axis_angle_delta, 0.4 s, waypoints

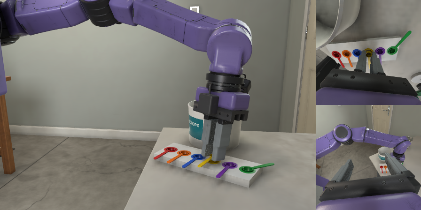R 376 -14 343, 40 84 -38, 91 -42 2, 94. L 608 41 34, -12 -9 -99, 66 -75 -1, 17. Camera 543 -497 262, -8 97 -24, 100 8 -1

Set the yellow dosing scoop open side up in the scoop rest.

right position: 0.0 0.0 0.0
left position: 0.0 0.0 -0.5; rotation: 0.09 -1.00 0.01 0.1; gripper: 3.2
